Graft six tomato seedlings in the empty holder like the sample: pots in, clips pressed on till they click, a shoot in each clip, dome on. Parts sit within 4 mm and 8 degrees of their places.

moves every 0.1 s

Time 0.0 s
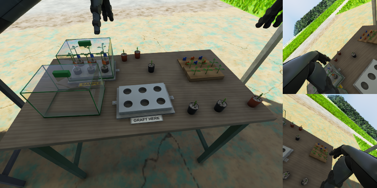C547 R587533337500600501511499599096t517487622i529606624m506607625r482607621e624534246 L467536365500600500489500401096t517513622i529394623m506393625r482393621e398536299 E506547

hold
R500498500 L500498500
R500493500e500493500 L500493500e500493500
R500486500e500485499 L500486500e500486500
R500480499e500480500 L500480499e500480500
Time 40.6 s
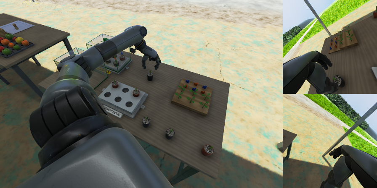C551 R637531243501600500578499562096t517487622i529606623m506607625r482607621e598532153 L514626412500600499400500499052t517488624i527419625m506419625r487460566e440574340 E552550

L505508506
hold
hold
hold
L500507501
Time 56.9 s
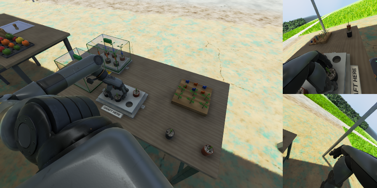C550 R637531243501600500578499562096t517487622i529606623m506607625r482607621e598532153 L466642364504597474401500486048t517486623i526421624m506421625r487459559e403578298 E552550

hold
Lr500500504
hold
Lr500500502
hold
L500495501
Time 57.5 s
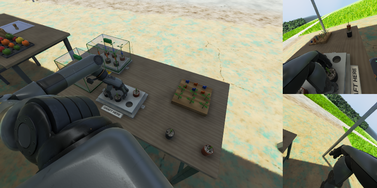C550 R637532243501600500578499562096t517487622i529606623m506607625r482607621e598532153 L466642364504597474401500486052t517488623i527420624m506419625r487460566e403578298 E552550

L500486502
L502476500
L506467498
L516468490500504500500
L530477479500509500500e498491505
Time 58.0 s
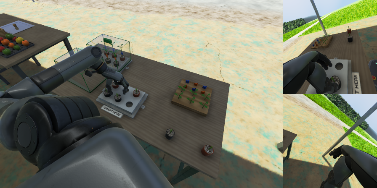C550 R637531243501600500578499562096t517487622i529606623m506607625r482607621e598532153 L469629363503597474401500488052t517488623i527420624m506419625r487460567e401575298 E552550

L540487471500512500500
L544493468500513500500
L544496468500513500500
L544499468500512500500e508498519
L544499468499511499500e510496523
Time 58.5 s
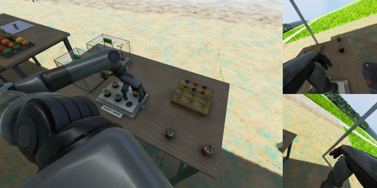C550 R637531243501600500578499562096t517487622i529606623m506607625r482607621e598532153 L489625348497597475400499509052t517488623i527420624m506419625r487460567e403572305 E552550

L544499468499511499500
L544499468500511499500
L544499468500512499500
L545499468500512499500
L545499468500512499500
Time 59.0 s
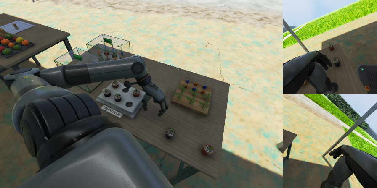C550 R637531243501600500578499562096t517487622i529606623m506607625r482607621e598532153 L515624329491597476406500533052t517488623i527420624m506419625r487460567e414571322 E552550

L543501469500512499500
L539503472500511499500
L531505478500509499500
L521508485
L511508492
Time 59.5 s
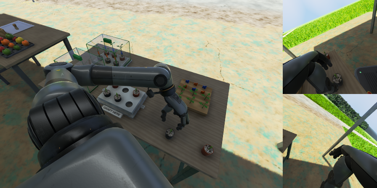C550 R637531243501600500578499562096t517487622i529606623m506607625r482607621e598532153 L533627315487597478413499549052t517488623i527420624m506419625r487460567e430577334 E552550

L504504497
L501500500500500500500
L500500500
L500500500
L500503500
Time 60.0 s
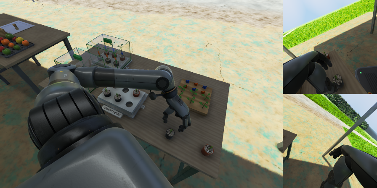C550 R637531243501600500578499562096t517487622i529606623m506607625r482607621e598532153 L534628315487597478413499549052t517488623i527420624m506419625r487460567e431578334 E552550

L500509500
L500517499
L500522498
L499524497
L498524497
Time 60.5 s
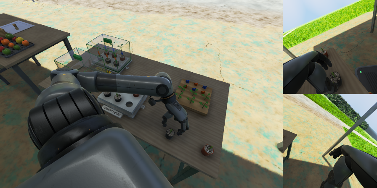C550 R637531243501600500578499562096t517487622i529606623m506607625r482607621e598532153 L534637314487597477413500549052t517488623i527420624m506419625r487460567e432582333 E552550

L498521497
L498516496
L498510497
L499504499
hold
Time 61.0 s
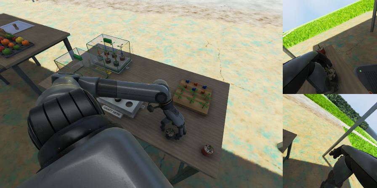C550 R637531243501600500578499562096t517487622i529606623m506607625r482607621e598532153 L533644313487597477413500549052t517488623i527420624m506419625r487460567e432584331 E552550

hold
hold
L500500500t500495500i500505500m500505500
hold
Lt500495500m500505500
Lt500496500i500504500m500505500
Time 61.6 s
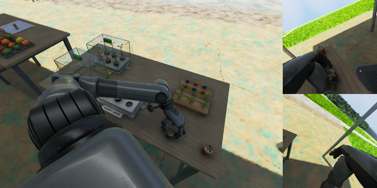C550 R637531243501600500578499562096t517487622i529606623m506607625r482607621e598532153 L533644313487597478413500549043t517483623i526424624m506424625r487460567e432584331 E552550

Lt500496500i500504500m500505500
Lt500496500i500504500m500505500
Lt500496500i500504500m500505500
Lt500501500i500504500m500502500
Li500501500m500499500
Lt500496499m500502499
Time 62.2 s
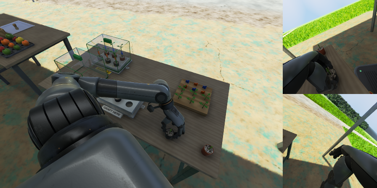C550 R637531243501600500578499562096t517487622i529606623m506607625r482607621e598532153 L533644313487597478413500549036t517482624i526429624m506429625r487460567e432584331 E552550

Lt501490499i500501500m500504499r500500497
hold
L500496500i500503499r500500497
L500489500t500493499i500504499m500505498r500500497
L495484505500499500500r500500497
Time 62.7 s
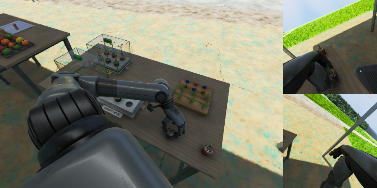C550 R637531243501600500578499562096t517487622i529606623m506607625r482607621e598532153 L533642313487597478413500549034t517479624i526429624m506429625r487460563e431583331 E552550

L485482513500497500500r500500497
L476484519500493500500t500492499m500505499r500500497
L472489522500487500500
L469493525500483500500t500490499i500504500m500506499r500499497
L465494528500483500500t500490498
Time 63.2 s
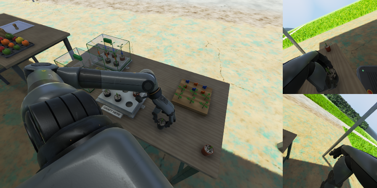C550 R637531243501600501578499562096t517487622i529606623m506607625r482607621e598532153 L521635323492597476405500532033t517479624i526429624m506430625r487459559e418570326 E552550

L462494531500483500500
L460494532500483501500t501490498i500505499r500499499
L459494533500483501500
L459494533500483501500
L461495532500482500500
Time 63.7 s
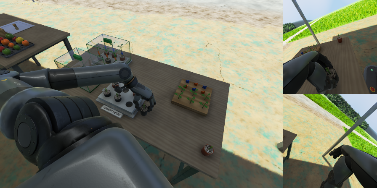C550 R637531243501600501578499562096t517487622i529606623m506607625r482607621e598532153 L500631340500597474400500501033t517479624i526429625m506430625r487458557e403566308 E552550

L464497529500482500500
L468499526500484501500e493514473
L473500522500487501500e497515479
L479503518500491500500
L485507512
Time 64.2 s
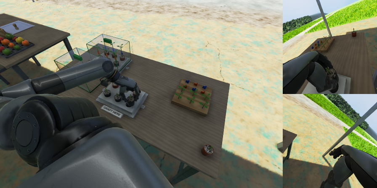C550 R637531243501600500578499562096t517487622i529606623m506607625r482607621e598532153 L486631352507597475403500475033t517479624i526429625m506430625r487458557e399571296 E552550

L491506507500498501500
L497503503
hold
hold
hold
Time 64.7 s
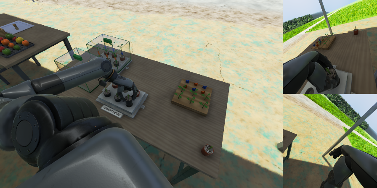C550 R637531243501600500578499562096t517487622i529606623m506607625r482607621e598532153 L482633355507597475404500473033t517479624i526429625m506430625r487458557e399571295 E552550

L500505500
L500511500
L500514500
L500514501
L500513500
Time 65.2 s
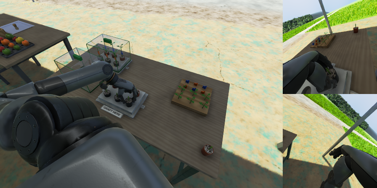C550 R637531243501600500578499562096t517487622i529606623m506607625r482607621e598532153 L482638355507597475404500473033t517479624i526429625m506430625r487458557e400573296 E552550

L500511500
L500507500
hold
hold
Lt500492499i500503500m500505499r500499500
Lt500497500i500501500m500502500r500499500
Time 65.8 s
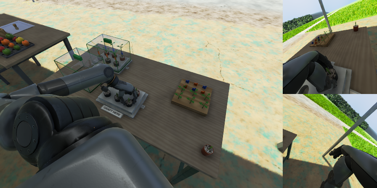C550 R637531243501600500578499562096t517487622i529606623m506607625r482607621e598532153 L482641355507597475404500473033t517479624i526429625m506430625r487458557e400574296 E552550

Lt500501500i500499500m500499500r500501500
Lt500501500i500499500r500501500
Lt500502500i500498500m500498500
Lt500502500i500497500m500497500
Lt500505500i501494500m500492500r500500501
Lt500507500i501492500m500491500r500501505
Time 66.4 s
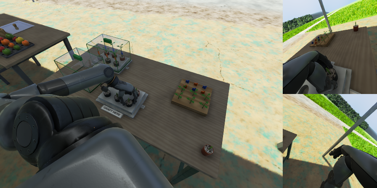C550 R637531243501600500578499562096t517487622i529606623m506607625r482607621e598532153 L482641355507597475404500473039t517482624i526426625m506427625r487458557e400574296 E552550

Lt500505500
Lr500501506
Lr500501505
Lr500500504
Lr500500503
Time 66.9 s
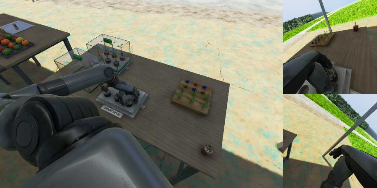C550 R637531243501600500578499562096t517487622i529606623m506607625r482607621e598532153 L482641355507597475404500473052t517488624i527419625m506419625r487460565e400574296 E552550

hold
L500498500
L499491501
L499481502
L502471502
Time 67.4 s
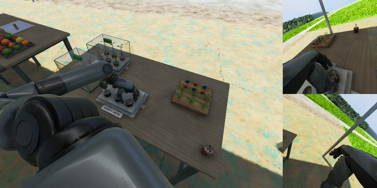C550 R637531243501600500578499562096t517487622i529606623m506607625r482607621e598532153 L482636356507597475404500473053t517488624i527419625m506419625r487460567e400573296 E552550

L508465500e499498500
L525471496501498501500e503506504
L541482493503495501500
L551491491503495501500
L553497490503495501500
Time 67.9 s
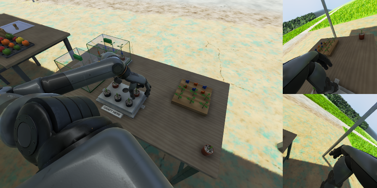C550 R637531243501600500578499562096t517487622i529606623m506607625r482607621e598532153 L501625353506598479406499467053t517488624i527419625m506419625r487460567e402573302 E552550

L553499489503495501500
L552499488503495501500
L552499486503495501500
L551500482504495501500
L549500478504495501500
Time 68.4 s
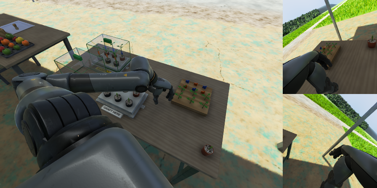C550 R637531243501600500578499562096t517487622i529606623m506607625r482607621e598532153 L528625345505599486409498458053t517488624i527419625m506419625r487460567e414575320 E552550

L547499473503494501500e535526523
L544499468503494501500e540531518
L541499464503495501500e543532514
L537499460504495501500
L533499457503495501500
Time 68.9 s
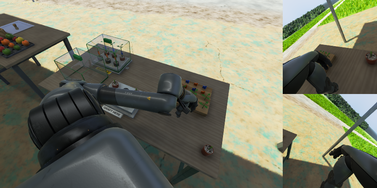C550 R637531243501600500578499562096t517487622i529606623m506607625r482607621e598532153 L550624326503600492414499449053t517488624i527419625m506419625r487460567e436591329 E552550

L529499455503495501500
L527499453503496502500
L526499452503496502500
L525500453503495501500
L523501456502495501500
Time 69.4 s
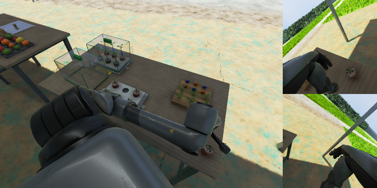C550 R637531243501600500578499562096t517487622i529606623m506607625r482607621e598532153 L564624301501600498419500441053t517488624i527419625m506419625r487460567e464605326 E552550

L520503461502496502500
L514507473e529507490
L507511485501499500500e512503495
L502508495
hold
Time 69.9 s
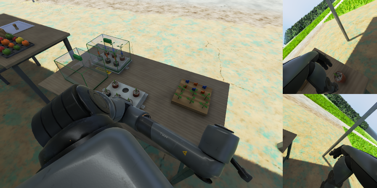C550 R637531243501600500578499562096t517487622i529606623m506607625r482607621e598532153 L569627291500600501421500438053t517488624i527419625m506419625r487460567e477609321 E552550

hold
L500500500
L500501500
L502507501
L504513502
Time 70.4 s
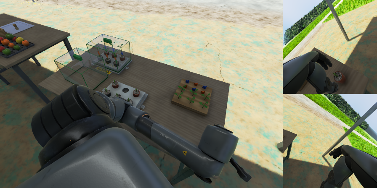C550 R637531243501600500578499562096t517487622i529606623m506607625r482607621e598532153 L570629292500600500421500438053t517488624i527419625m506419625r487460567e477609321 E552550

L505520503
L505524503
L504525502
L502524501
L501520501
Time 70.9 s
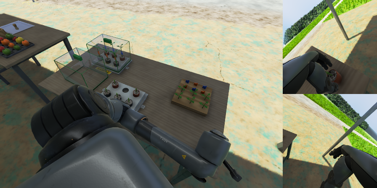C550 R637531243501600500578499562096t517487622i529606623m506607625r482607621e598532153 L572642293500600500421500438053t517488624i527419625m506419625r487460567e474610320 E552550

L500515501
L500508500
hold
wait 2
Lt500495500i500505500m500506500
hold
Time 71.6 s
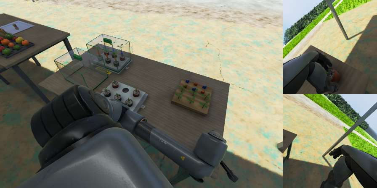C550 R637531243501600500578499562096t517487622i529606623m506607625r482607621e598532153 L572645293500600500421500438051t517487624i527420625m506420625r487460567e473611319 E552550

Lt500495500i500505500
Lt500496500i499506500m500506500
Lt500496500i499506500m500506500
Lt500496500i499506500m500506500
Lt500496500i499506500m500506500
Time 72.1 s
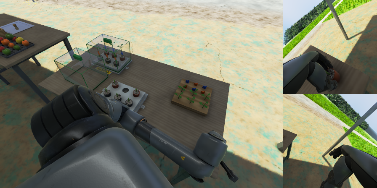C550 R637531243501600500578499562096t517487622i529606623m506607625r482607621e598532153 L572645293500600500421500438036t517481624i526429625m506429625r487460567e473611319 E552550

Lt500500499i499506500m500501500
Lt500497500i500502500m500502499
Lt501492499i500502499m500503498r500500499
Lt501488498i500503498m500505498r500500497
Lt501491499i500503499m500504499
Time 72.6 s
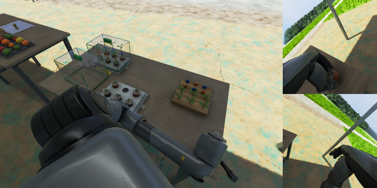C550 R637531243501600500578499562096t517487622i529606623m506607625r482607621e598532153 L572645293500600500421500438034t517481624i525431625m506431625r487460566e473611319 E552550

L500496500t500491499i500505499m500505499r500500497e502498504
L500489500r500500497
L496483508t500491498r500500497
L490480521
L483481534t501490498r500500497
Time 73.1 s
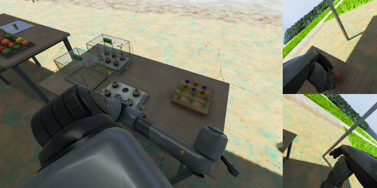C550 R637531243501600501578499562096t517487622i529606623m506607625r482607621e598532153 L571639295500600500421500438033t516480624i525432625m506431625r487460561e471609323 E552550

L479485542m500506498
L477488547t501489498r500499497e464478519
L476490548t501488498i500505499e462475518
L476491548i500506499e462474514
L476491547m500507498r500499499e463473511
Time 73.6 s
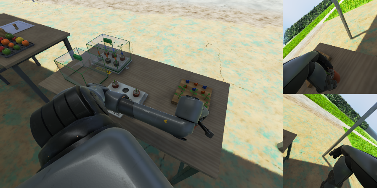C550 R637531243501600501578499562096t517487622i529606623m506607625r482607621e598532153 L558632321500600500421500438032t517480623i525432625m506431625r487459558e452597332 E552550

L475490546
L472491545
L469491544
L466490542
L464490539
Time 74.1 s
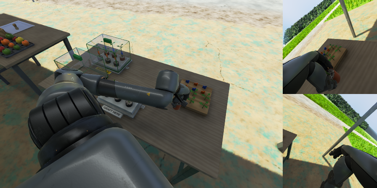C550 R637531243501600501578499562096t517487622i529606623m506607625r482607621e598532153 L545627343500600500421500438032t517480623i525432625m506431625r487458557e432580334 E552550

L461490536
L459490534
L457490531
L455490528
L452490525
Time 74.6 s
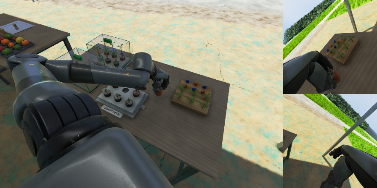C550 R637531243501600501578499562096t517487622i529606623m506607625r482607621e598532153 L523622362500600500421500439032t517480623i525432625m506431625r487458557e414562325 E552550

L451490523
L450491521
L449491520
L449492519e485515467
L451499518e491529468
